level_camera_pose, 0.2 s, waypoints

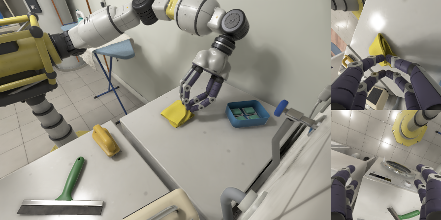R -719 432 274, 0 100 0, 48 0 88, 202, tips 30 -117 235, 29 116 235, -29 116 235, -29 -116 235. L 89 475 531, -47 82 -34, 88 47 -8, 0, tips 29 10 236, 29 -16 236, -29 -9 235, -29 10 235. Camera 1396, -3 69 72, 100 4 0
R320608319500600500548500588202t500500500i500500500m500500500r500500500 L522619383453582466588547492000t500500500i500500500m500500500r500500500

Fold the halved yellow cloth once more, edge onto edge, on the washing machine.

L523620382t500472486i500539480m500533482r500467482
